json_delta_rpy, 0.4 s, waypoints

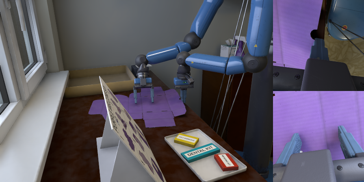R 544 5 20, 0 47 -88, 100 0 0, 80. L 336 31 21, -1 0 -100, -100 0 1, 0. Base. Camera 596 1161 503, -1 -94 -34, -100 3 -5

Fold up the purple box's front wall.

{"right": {"position": {"x": -1.6, "y": 0.5, "z": -5.4}, "rotation": {"roll": -0.1, "pitch": 0.4, "yaw": 0.3}}, "left": {"position": {"x": 14.7, "y": -1.0, "z": 22.4}, "rotation": {"roll": -0.1, "pitch": -0.4, "yaw": 0.2}}, "base": {"forward": 0.6, "left": -0.3, "turn_left": 0.0}}
